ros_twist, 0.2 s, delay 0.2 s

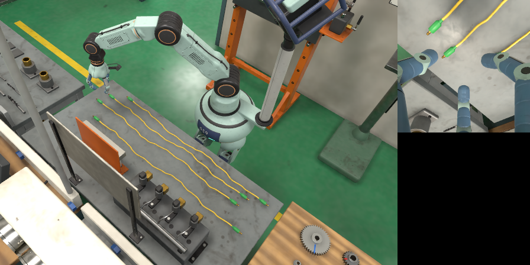R 322 -485 996, 0 0 -100, 94 35 0, 60, tips 0 -45 147, 30 17 147, -30 17 147. Base. Camera 981 515 2117, -53 -33 -78, -63 77 10

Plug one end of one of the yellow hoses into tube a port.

twist: {linear: {x: 0.019, y: -0.071, z: -0.122}, angular: {x: 0.00, y: -0.01, z: -0.14}}
gripper: {position: 0.039}
thumb: {thumb_x: 0.000, thumb_y: -0.006, thumb_z: -0.005}
index: {index_x: -0.019, index_y: -0.013, index_z: -0.010}
middle: {middle_x: 0.024, middle_y: -0.013, middle_z: -0.010}
cmd_vel: {linear: {x: 0.000, y: 0.000}, angular: {z: 0.00}}
